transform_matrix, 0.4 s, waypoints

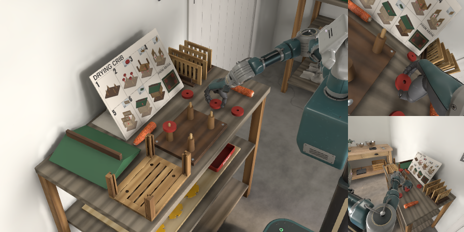R 538 -124 854, 0 0 -100, 100 1 0, 46, tips 15 16 124, 23 76 125, 6 78 125, -10 40 61, -21 40 55. Base. Camera -125 1113 2063, 43 -60 -68, -82 -57 -2
matrix: -0.007 1.000 -0.003 0.538 1.000 0.007 0.004 -0.124 0.004 -0.003 -1.000 0.854; gripper: 0.046; thumb: 0.015 0.016 0.124; index: 0.023 0.076 0.125; middle: 0.006 0.078 0.125; ring: -0.010 0.040 0.061; little: -0.021 0.040 0.055
base: 0.000 0.000 0.000

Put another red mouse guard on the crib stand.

matrix: -0.008 1.000 -0.005 0.527 1.000 0.008 0.004 -0.050 0.004 -0.005 -1.000 0.930; gripper: 0.031; thumb: 0.015 0.029 0.122; index: 0.023 0.070 0.124; middle: 0.006 0.070 0.123; ring: -0.010 0.041 0.057; little: -0.021 0.040 0.052
